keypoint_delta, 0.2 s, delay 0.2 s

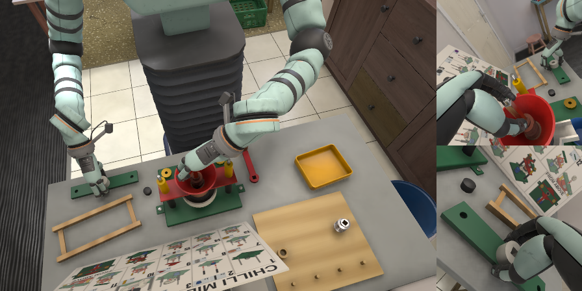R -347 721 322, 0 100 0, 26 0 -97, 31, tips 12 17 104, 18 60 105, 3 61 105. L -68 540 279, -21 96 19, 82 7 57, 32, tips 13 -17 104, 18 -62 105, 4 -62 105. Base. Camera 734, -2 85 53, 100 3 0

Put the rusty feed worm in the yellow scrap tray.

R500499500503501486496501515t501518495i499488497m500494499 L501539500503501503496500497t500500500i500500500m500500500 B500500500
